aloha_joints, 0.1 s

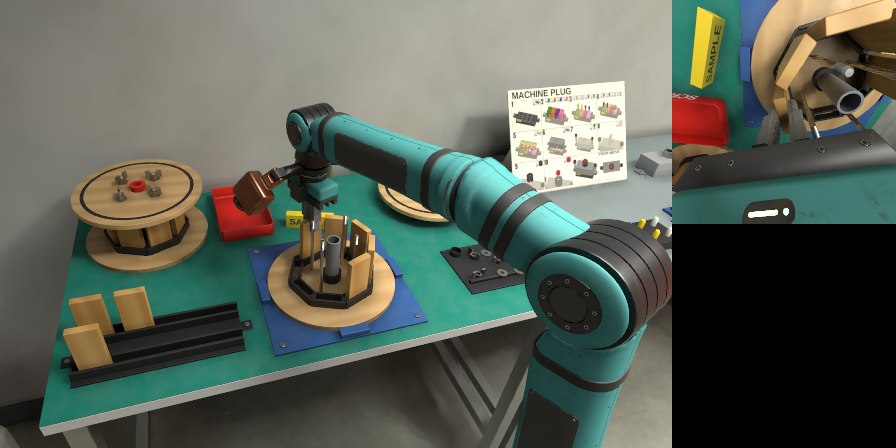R joints 1 4 95 0 82 -93, 695 -6 120, 0 0 -100, -100 -4 0, 13. Camera 38 474 728, 61 -51 -60, -61 -79 5
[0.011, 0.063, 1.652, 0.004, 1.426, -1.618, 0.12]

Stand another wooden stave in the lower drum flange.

[0.011, 0.062, 1.660, 0.004, 1.416, -1.618, 0.00]
